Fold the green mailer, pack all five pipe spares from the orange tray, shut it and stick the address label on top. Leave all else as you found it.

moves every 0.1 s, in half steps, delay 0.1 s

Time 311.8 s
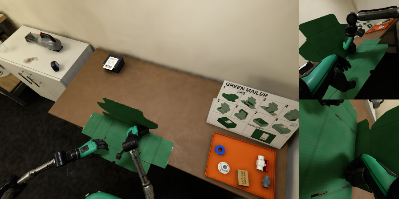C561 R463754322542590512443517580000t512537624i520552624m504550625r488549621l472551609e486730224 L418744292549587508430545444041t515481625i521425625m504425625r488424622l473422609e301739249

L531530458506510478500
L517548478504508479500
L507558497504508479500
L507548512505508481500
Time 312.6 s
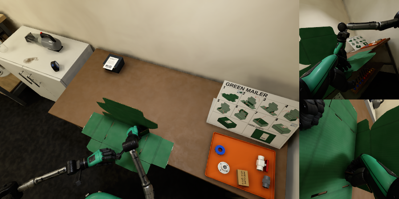C561 R463754322542590512443517580000t512537624i520552624m504550625r488549621l472551609e486730224 L425756292571570507440566456041t515481625i521425625m504425625r488424622l473422609e298736249

L513444523487488516500
L517432532481484523500
L521436548480480525500t498494499
L526446561481476523500t498492499
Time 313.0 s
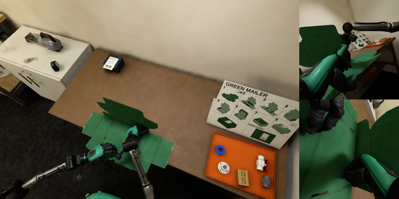C561 R463754322543590512443517580000t512537624i520552624m504550625r488549621l472551609e486730224 L427745298563577505437555444048t516488625i521425625m504425625r488424622l473422609e308742251

L529462568482474520500t498490499
L530482574483474517500t498490499
L530502581486474514500t498489499
L530524576489476511500t498488499
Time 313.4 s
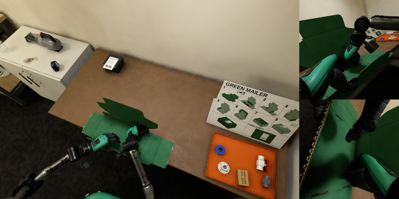C561 R463754322543590512443517580000t512537624i520552624m504550625r488549621l472551609e486730224 L432739311552586504443538427046t516486624i521425625m504425625r488424622l473422609e325742260

L527540567490478508500
L518546551493482505500t498490499
L511544532496488506500t498488499
L495522504502500510500t496483499e495496504
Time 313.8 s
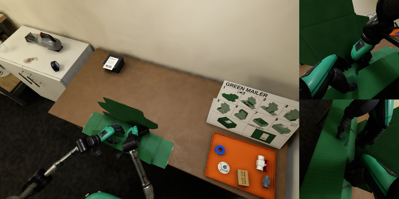C561 R464754322543590512443517580000t512537624i520552624m504550625r488549621l472551609e486730224 L436743322547588505452530418049t517489624i521425625m504425625r488424622l473422609e333741263

L482496481505510513500t495481498e471490509
L464482474509514512500t493484498
L445480470509516512500
L425494468508520514500t496496499
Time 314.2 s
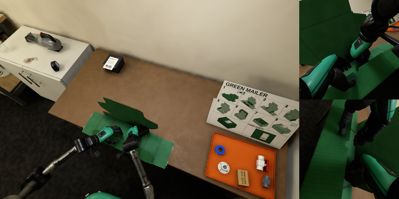C561 R464754322543590511443517580000t513536624i520550623m504549625r488549621l472551609e486730224 L430741318539592504443528423033t514473623i521425625m504425625r488424622l473422609e325739264

L411506471507524517500t497500500
L402514485507526517500t498503500
L407516498507524517500t500505501
L441510504503514512500t502508501
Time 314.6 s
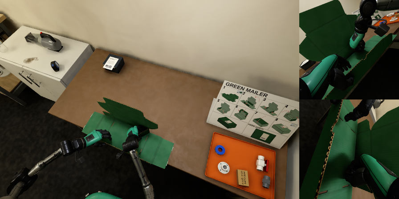C561 R464754322543590511443517580000t513536624i520550623m504549625r488549621l472551609e486730224 L411742313529595504428525435032t511472623i521425625m504425625r488424622l473422609e306733261

L479504502500506504500t503508501
hold
hold
hold
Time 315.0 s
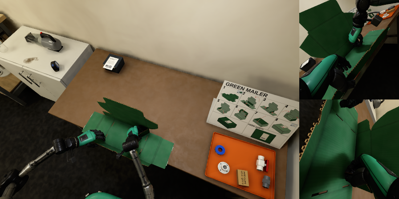C561 R464754322543590511443517580000t513536624i520551623m504549625r488549621l472551609e486730224 L405742313526596504424523439040t514480624i521425625m504425625r488424622l473422609e304732261

L477510513505506507500t501501500
L453518523511512511500
L442522527511514513500
L450520531511516513500
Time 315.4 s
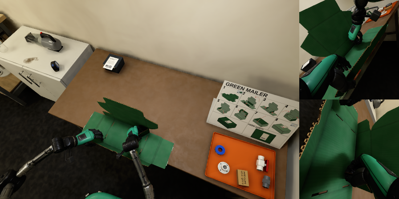C561 R464754322543590511443517580000t513536624i520550623m504549625r488549621l472551609e486730224 L399744316522597507420522444041t515481624i521425625m504425625r488424622l473422609e298728259

L482502548507518508500
L520484565503520503500
L554478565501524502500
L574480550500530500500
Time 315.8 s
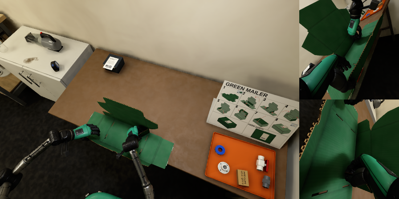C561 R464754322543590511443517580000t513536624i520550623m504549625r488549621l472551609e486730224 L397744326518598509412520457042t516482624i521425625m504425625r488424622l473422609e305726267

L585484524500536500500
L591492501500542500500t499498500
L588502473500542500500
L578510454500540500500t499497500
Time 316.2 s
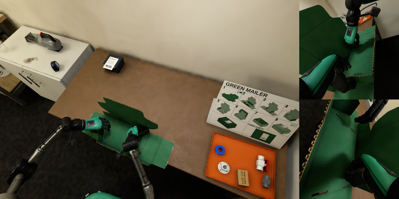C561 R464754322543590511443517580000t513536624i520550623m504549625r488549621l472551609e486730224 L415741329520598503403520484043t515483624i521425625m504425625r488424622l473422609e323725276

L561520437500538500500
L542526427500536500500t500497500
L521528434500528500500t501498500
L505516457499516498500
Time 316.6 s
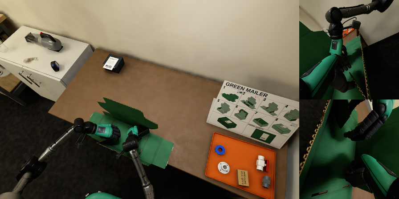C561 R464754322543590511443517580000t513536624i520550623m504549625r488549621l472551609e486730224 L426745315519598498403520511041t514481624i521425625m504425625r488424622l473422609e329727276

L496470506496496495500
L488422552493478494500t502499500
L474398569491470495500
L459406564491466495500t501501500
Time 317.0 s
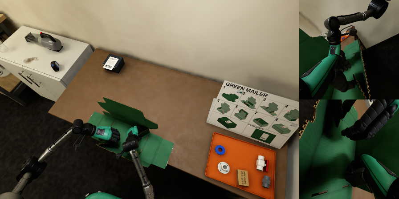C561 R464754322543590511443517580000t513536624i520550623m504549625r488549621l472551609e486730224 L424735318523597497403523504040t515480624i521425625m504425625r488424622l473422609e328723278

L439444557488458496500t500501500
L423488550484452498500
L416510549482448498500
L416514548483446500500
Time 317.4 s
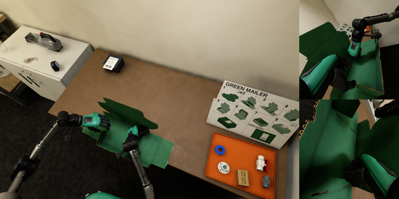C561 R464754322543590511443517580000t513536624i520550623m504549625r488549621l472551609e486730224 L408725330528596495409524466041t515481624i521425625m504425625r488424622l473422609e317722276

L423514550483448500500
L433516553483450500500
L453520562483452500500e481490497
L475528572483452500500
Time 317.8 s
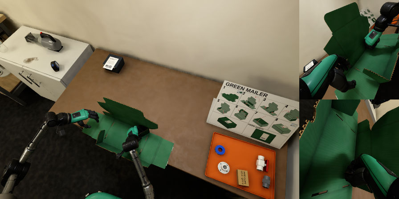C561 R464754322543590511443517580000t513536624i520551623m504549625r488549621l472551609e486730224 L393728342530595494429518432041t515481624i521425625m504425625r488424622l473422609e309721273

L492534583483450500500
L501540584486452501500
L510544574490462502500
L516546556494476500500
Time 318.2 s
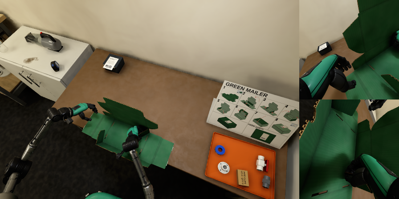C561 R464754322543590511443517580000t513536624i520550623m504549625r488549621l472551609e486730224 L392735356533594493453510412041t515481624i521425625m504425625r488424622l473422609e316720277

L514532531
L509512512501496502500
hold
hold
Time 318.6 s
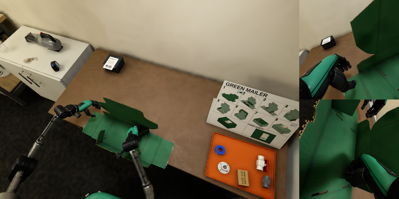C561 R464754322543590511443517580000t513536624i520550623m504549625r488549621l472551609e486730224 L393740362533594494460508409041t515481624i521425625m504425625r488424622l473422609e319721278

L523526508
L541544512
L555536498
L549514478
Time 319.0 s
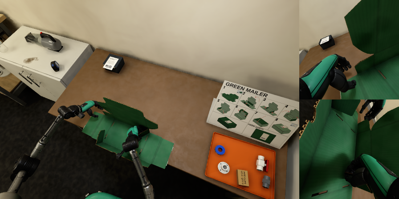C561 R464754322543590511443517580000t513536624i520550623m504549625r488549621l472551609e486730224 L400746363533594494460508409041t515481624i521425625m504425625r488424622l473422609e325722278

L519506451503500507500
L490504431505500513500
L488502421506498515500
L505502416507498517500
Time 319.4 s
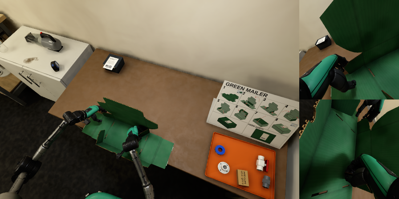C561 R464754322543590511443517580000t513536624i520550623m504549625r488549621l472551609e486730224 L401746352527596497460509409042t515481624i521423626m504425625r488424622l473422609e318726274

L530502419505500517500
L553502427505500517500
L571500446505500517500i500503500e549500515
L581500466507500517500e568494525
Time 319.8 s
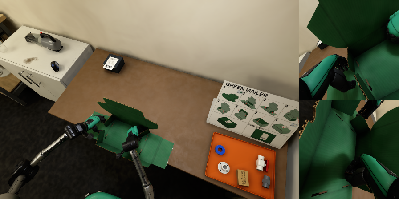C561 R464754322543590511443517580000t513536624i520550623m504549625r488549621l472551609e486730224 L408746335515599503460508409042t515481624i521424625m504425625r488424622l473422609e322728273

L586498489507500517500i501502500
L585500507506500515500
L568498520505500513500
L542496520504500509500t500501500
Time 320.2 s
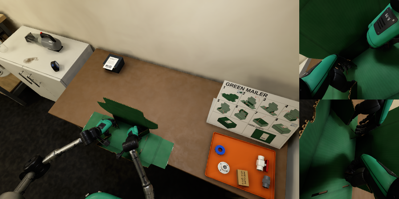C561 R464754322543590511443517580000t513536624i520550623m504549625r488549621l472551609e486730224 L426746334503600507460508409040t515481624i521426625m504425625r488424622l473422609e339725278

L491478495502500506500i500499500
L448454471
L432428469
L431414484501500497500t500502500i499497500m500497500r500498500l500498500
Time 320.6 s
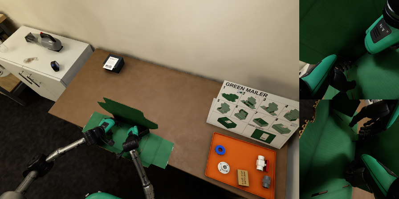C561 R464754322543590511443517580000t513536624i520550623m504549625r488549621l472551609e486730224 L421738331501600509460508409041t515482624i521426625m504425625r488424622l473422609e334723279

L425440517508500493500t500507500i500492500m500492500r500492500l500492500e428486497
L413476546516498485500t500507500i500492500r500493500e403500478
L411496553520498479500e397510463
L421502544521498477500e402512455
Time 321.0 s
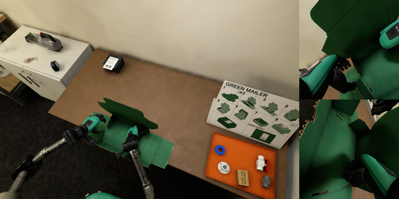C561 R464754322543590511443517580000t513536624i520550623m504549625r488549621l472551609e486730224 L404728336509598518462520410055t515488624i521418626m504418625r488417622l473415609e316723275

L432514523520498479500
L438528501520498481500
L429544483523498478500
L417556471526496474500e382482394
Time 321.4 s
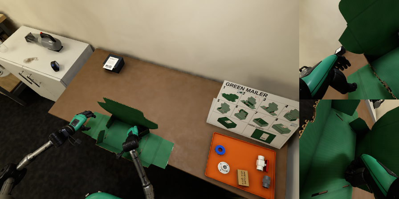C561 R464754322543590511443517580000t513536624i520550623m504549625r488549621l472551609e486730224 L389731339523591534468540414057t515489624i521417625m504417625r488417622l473414609e296724261

L419558465526496474500e391454399
L427554467525498475500e413446412
L448542473517500483500e447462437
L479526485508502493500e478482472
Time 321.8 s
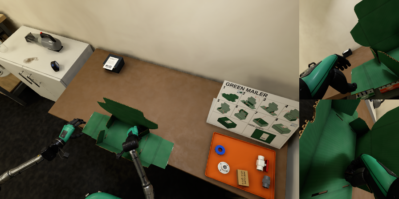C561 R464754322543590511443517580000t513536624i520551623m504549625r488549621l472551609e486730224 L372742332539577551478562424057t515489624i521417625m504417625r488417622l473414609e277715242

Le495496493
hold
hold
hold
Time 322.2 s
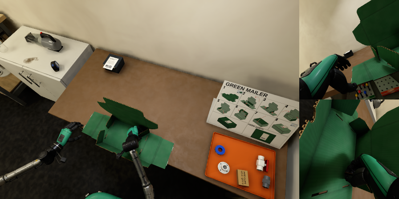C561 R464754322543590511443517580000t513536624i520550623m504549625r488549621l472551609e486730224 L372743331540576552479563425057t515489624i521417625m504417625r488417622l473414609e277715241

L500534506
L502562510
L507558519
L513532527
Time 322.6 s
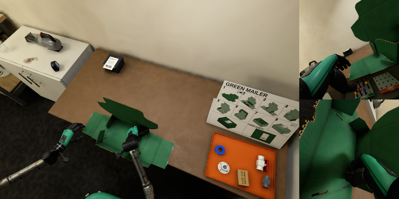C561 R464754322543590511443517580000t513536624i520550623m504549625r488549621l472551609e486730224 L372753334540576552479563425057t515489624i521417625m504417625r488417622l473414609e280722240

L517514536
L517498538499500498500
L512462525505504491500
L507426506511508485500
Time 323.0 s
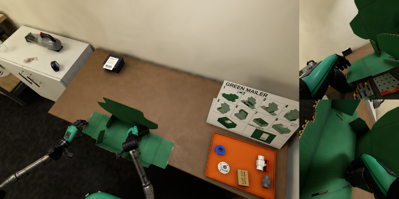C561 R464754322543590511443517580000t513536624i520550623m504549625r488549621l472551609e486730224 L375750340542574553480564426058t515490624i521417625m504417625r488417622l473414609e284725243

L514410492513512484500e483476500
L527410487511512485500e488478509
L543418483507512486500
L554426479502510488500
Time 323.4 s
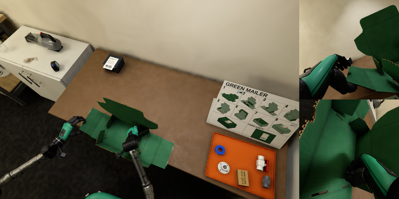C561 R464754322543590511443517580000t512536624i520550623m504549625r488549621l472551609e486730224 L381731337555564554481572433058t514490624i521417625m504417625r488417622l473414609e281721245

L564440477494510491500t501498500
L573454477484512493500
L569474485468510502500t502498500
L560494493457508511500
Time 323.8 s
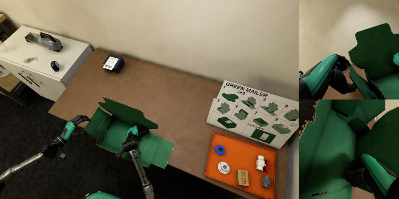C561 R464754322543590511443517580000t513536624i520550623m504549625r488549621l472551609e486730224 L395721331561567542479565427057t514489624i521417625m504417625r488417622l473414609e286717255

L544506502452508519500t503499500
L533512506451510522500
L525522509452512526500t503500500i499504500
L523514508458514523500t501501500i499503500
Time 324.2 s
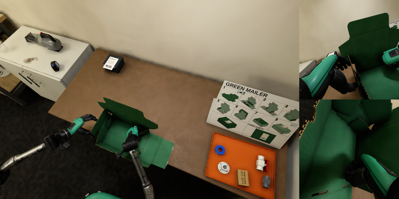C561 R464754322543590511443517580000t513536624i520550623m504549625r488549621l472551609e486730224 L402724331549587507464528411056t517488624i521417625m504417625r488417622l473414609e294711269

L516508502472508516500t499501500
hold
hold
Li501500500
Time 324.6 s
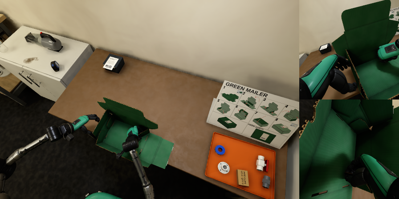C561 R464754322543590511443517580000t513536624i520550623m504549625r488549621l472551609e486730224 L403724330545589499461518410056t516489624i520418625m504417625r488417622l473414609e298710273

hold
L500504500504500499500
L493516483516500491500
L487528462529500486500i501500500
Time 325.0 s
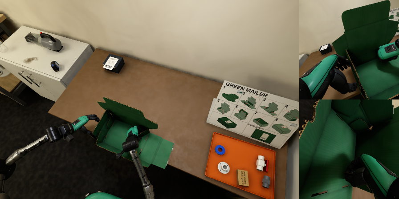C561 R464754322543590511443517580000t513536624i520550623m504549625r488549621l472551609e486730224 L403725329547588504462524411057t516489624i521417625m504417625r488417622l473414609e296711270

L484534450536500483500
L485536452538500481500
L487536451538502481500
L490536454535498484500
